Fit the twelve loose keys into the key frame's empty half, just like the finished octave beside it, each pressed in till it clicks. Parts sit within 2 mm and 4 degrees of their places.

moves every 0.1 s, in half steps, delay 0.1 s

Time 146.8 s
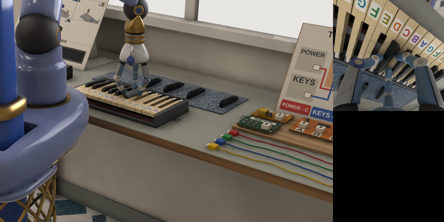C521 R480638661500600498417501556035t500478649i523514647m477514646e432512644

Rt500509500
R497504503502500501500t500512498
Rt500517494
Rt500521490
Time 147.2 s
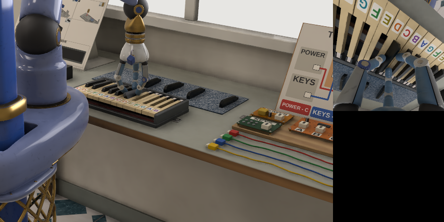C521 R481637661500600498417501556031t500484650i523514647m477514646e431512644

Rt500524486
Rt500522486
Rt500520486
Rt500517487
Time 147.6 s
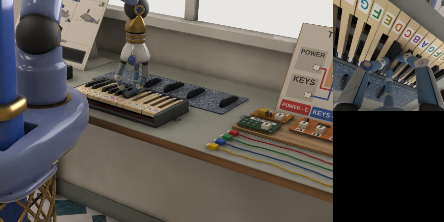C521 R481637661500600499417501556027t500493647i524517647m477516647e432512643

Rt500515490m500497500
Rt500508495
hold
Rt500485510
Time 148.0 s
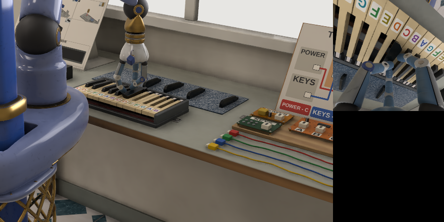C521 R480638662500600499417501556026t500507637i524515647m476515647e432512644

hold
Rt500483510
Rt500481509
Rt500484506
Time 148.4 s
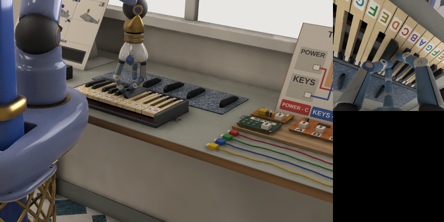C521 R480637662500600499417500556022t500503641i524514647m477514647e431512643

Rt500488504
R503500500t500490502
Rt500490502
Rt500489503
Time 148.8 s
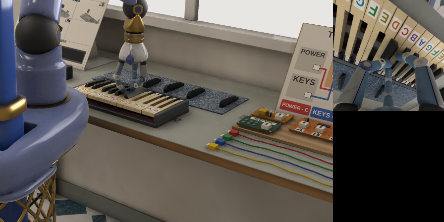C521 R480637662500600499417500556021t500499639i524514647m477514647e431512643

Rt500491505
Rt500492509
Rt500500506
Rt500505504
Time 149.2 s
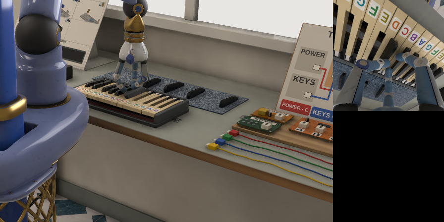C521 R480637662500600499417500556023t500497639i524514647m477514647e431512643

R503506497
R504504495t500497505
R505502497t500485509
R505500497t500475511
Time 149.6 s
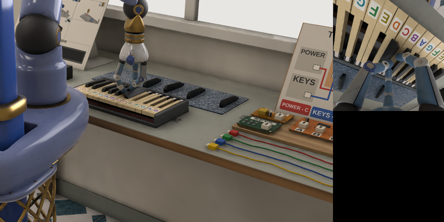C521 R480637662499600499417500556023t500505641i524514647m477514647e432512643

R507502495t500479509
Rt500487504
R508506494t500490502
Rt500490502
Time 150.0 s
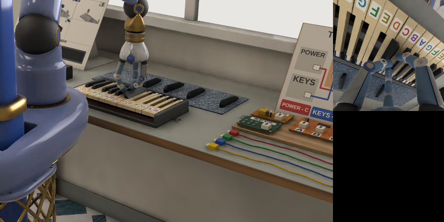C521 R480637662499600499417500556022t500502641i524514647m477514647e432512643

R505504497t500490502
Rt500490502
Rt500488504
hold
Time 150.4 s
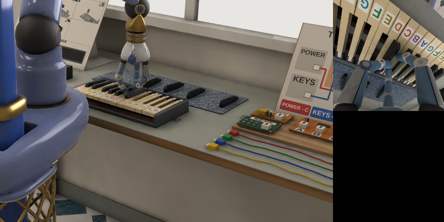C521 R481637661500600499417500556020t500500636i524514647m477514647e432512643

Rt500494502
Rt500498501
Rt500498507
Rt500506504
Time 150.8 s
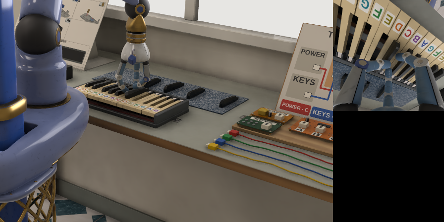C521 R481637661500600499417500556022t500498635i524514647m477514647e432512643

R501500498t500506504
R500498500t500505502
R498494499t500497506
R497492500t500487509
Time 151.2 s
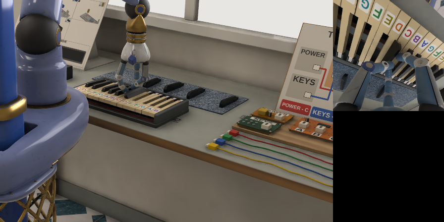C521 R481637661500600499417500556024t500505638i523514647m477514647e432512643

R499490502t500491502
R499492502t500490503
R500492500t500490502
R500490500t500490502
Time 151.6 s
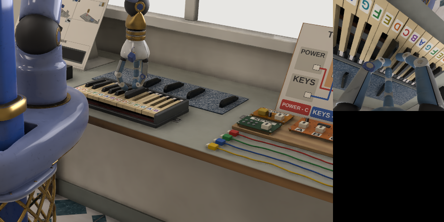C521 R481635661499600499417500556022t500497643i524514647m477514647e431511642

R500490500t500490502
R500492500t500496500
R500494500t500502501
R499496502t500504501
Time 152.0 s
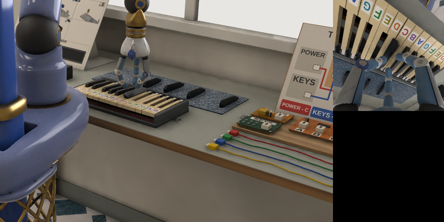C521 R481633661500600499417500556029t500487646i524514647m477514647e430510640

Rt500504501
R500498500
hold
hold
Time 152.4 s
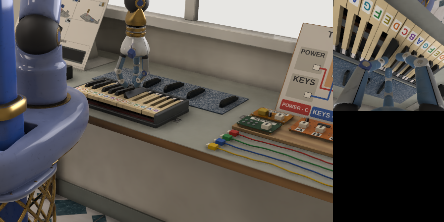C521 R481632661500600499417500556026t500492647i524514647m477514647e430510640

Rt500498500i497498500m503498500
R500502500t500484500
hold
hold
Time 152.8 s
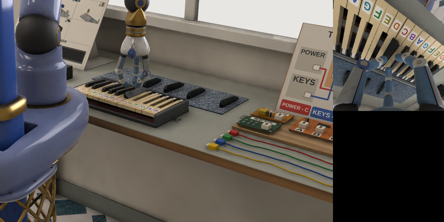C521 R481632661500600499417500556028t500483647i521513647m479512647e430510640

R500502497
hold
R501502498
hold
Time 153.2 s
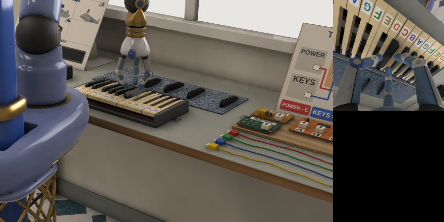C521 R481633661499600499417500556032t500476647i521512647m480512647e430510640

hold
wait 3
R498504499t500499500i501501500m498501500
R497508500498500499500
R496510502t500499500
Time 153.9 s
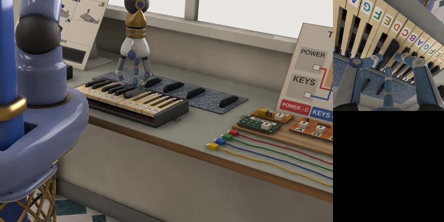C521 R481633661500600499417500556033t500475647i521512647m479512647e431510640

R497510503i501500500
R499510502
R499510502
R497510500
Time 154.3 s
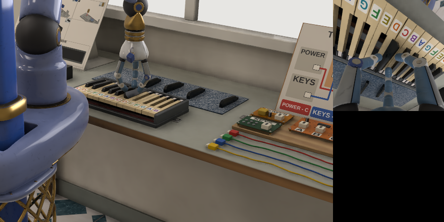C521 R480636661500600498417501556035t500475647i522513647m478513647e431511642

R498510499
R500508500
hold
R500502500
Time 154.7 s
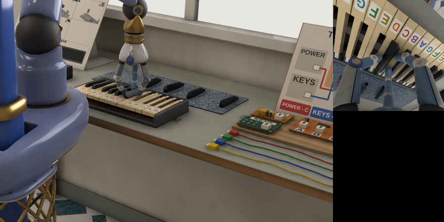C521 R480638661500600498417501556035t500475647i522513647m478513647e432512643

hold
R500500500
hold
hold
hold
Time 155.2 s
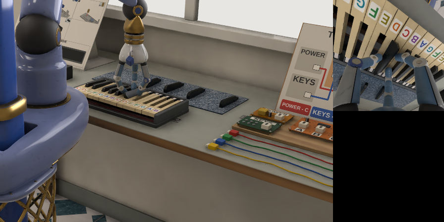C521 R480638661500600498417501556035t500475647i522513647m478513647e432512643

hold
hold
hold
R499498502
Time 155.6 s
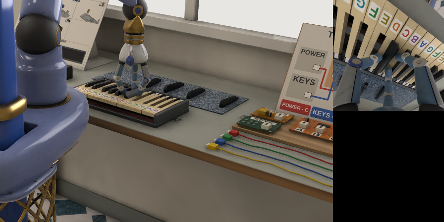C521 R480638661500600498417501556035t500475647i522513647m478513647e432512643

hold
R500498500
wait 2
Rt500508500
hold
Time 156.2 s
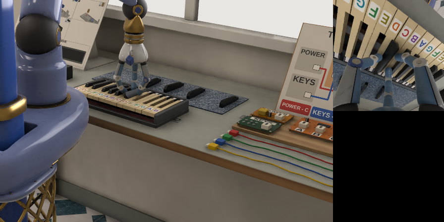C521 R480638661500600498417501556035t500475647i522513647m478513647e432512643

hold
hold
hold
Rt500502499
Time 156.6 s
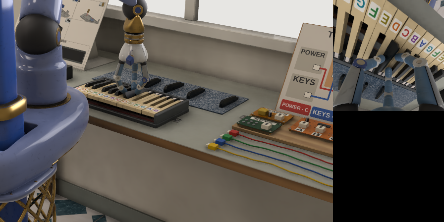C521 R480638661500600498417501556030t500482647i522513647m478513647e432512643

hold
Rt500502499
hold
hold
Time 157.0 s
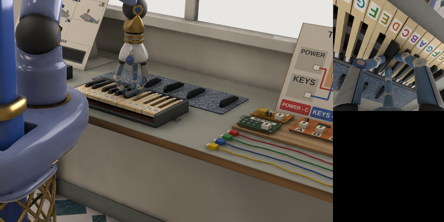C521 R480638661500600498417501556029t500483646i522513647m478513647e432512643

R500500500502500504500t500501500
R499500502505500507500t500500501
R500498500508500509500
R500496500506500511500
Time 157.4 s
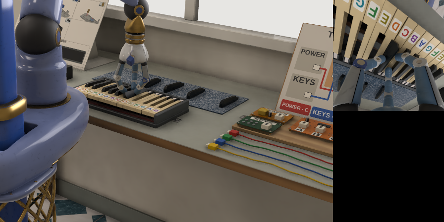C521 R480638662498600500417498556030t500483647i522513647m478513647e433512643

R499496502508500512500
R499496502506500511500t500502498
R497498500505500507500t500503497
Rt500503497
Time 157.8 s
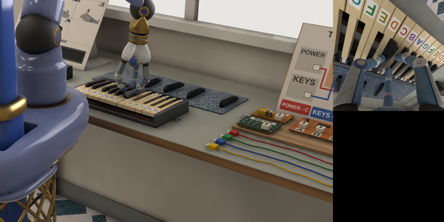C521 R479637662490599505418489556030t500482647i522513647m478513647e437511640

hold
R500502500t500502500
R501504498t500501501
R501504498t500501503
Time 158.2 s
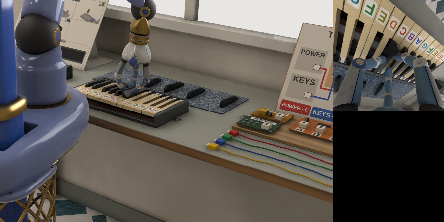C521 R479637662489599506418487556029t500484645i522513647m478513647e438511640

hold
R500502500t500501502
Rt500501500
Rt500502498
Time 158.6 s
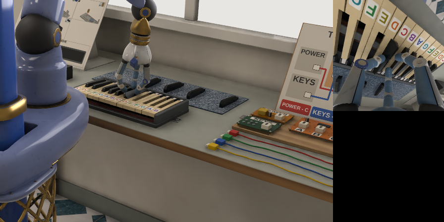C521 R480637662489599506418487556030t500482649i522513647m478513647e438511640

Rt500503495
Rt500503494
Rt500503494
Rt500501498
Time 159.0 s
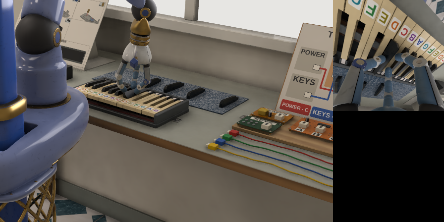C521 R480637662489599506418487556029t500484645i522513647m478513647e438511640

Rt500499502
Rt500498504
Rt500492504i498499500m502499500
R500498500500500503500t500496501i497498499m503498499
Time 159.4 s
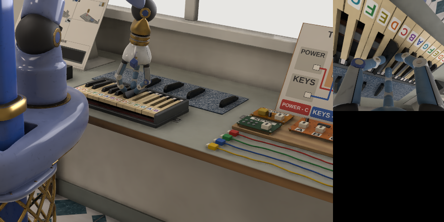C521 R479637662489599506418487556029t500483644i522513647m478513647e439511640

R500496500503500505500t500496501i497498500m503498500
R503494500505500507500
R503494500505500507500
R501498498505500507500
